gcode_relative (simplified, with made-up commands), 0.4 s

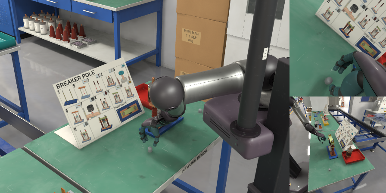R 393 244 852, 0 0 -100, 91 42 0, 35, tips 15 22 124, 24 72 125, 6 72 125, -10 40 66, -21 39 59. Camera -733 795 1756, 80 -37 -48, -42 -91 1

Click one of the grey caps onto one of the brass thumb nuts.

G91 G1 X-0.3 Y-0.9 Z-14.6 A0.0 B0.0 C0.0 S35.1
